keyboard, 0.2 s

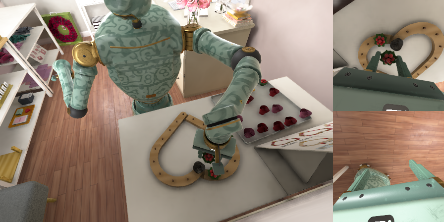R -657 700 808, -10 98 16, -50 -19 85, 110. L 111 513 217, 0 100 2, -94 0 35, 45. Base. Camera 1398, -5 77 64, 100 6 0

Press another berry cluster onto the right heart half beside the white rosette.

L> a40 s28 x11
